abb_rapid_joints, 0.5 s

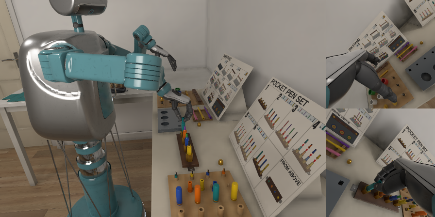R joints 97 31 -109 123 -141 88 -67, 470 -114 95, 7 -1 -100, 97 -22 7, 3, tips 15 37 124, 23 54 125, 7 56 126. L joints 51 48 -24 143 52 -115 56, 409 238 225, 0 0 -100, -100 0 0, 96, tips 15 12 123, 21 -106 124, 4 -106 125. Torso joints 287. Base. Camera 388 -909 492, 0 92 -40, 100 -3 -7
T_ROB_R: MoveAbsJ [97.3,30.8,-109.1,123.2,-140.5,88.4,-66.6], vmax, fine, tool0;
T_ROB_R: g_MoveTo 2.7;
T_ROB_R: Set_thumb [15.0,36.9,124.1];
T_ROB_R: Set_index [23.5,53.7,124.6];
T_ROB_R: Set_middle [6.7,55.5,125.6];
T_ROB_L: MoveAbsJ [51.3,48.1,-23.7,143.5,52.3,-114.6,56.3], vmax, fine, tool0;
T_ROB_L: g_MoveTo 96.0;
T_ROB_L: Set_thumb [15.2,12.0,123.1];
T_ROB_L: Set_index [21.2,-105.7,124.2];
T_ROB_L: Set_middle [4.1,-106.2,125.3];
Set_torso [286.9];
Set_base [0.0,0.0,0.0];

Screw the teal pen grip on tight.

T_ROB_R: MoveAbsJ [102.7,8.0,-113.6,94.9,-101.5,105.6,-20.1], vmax, fine, tool0;
T_ROB_R: g_MoveTo 0.0;
T_ROB_R: Set_thumb [15.9,48.1,120.6];
T_ROB_R: Set_index [22.4,49.5,123.0];
T_ROB_R: Set_middle [6.2,48.0,122.4];
T_ROB_L: MoveAbsJ [51.6,48.0,-23.6,143.5,52.5,-114.8,56.3], vmax, fine, tool0;
Set_torso [286.0];
Set_base [-0.1,-0.1,0.0];
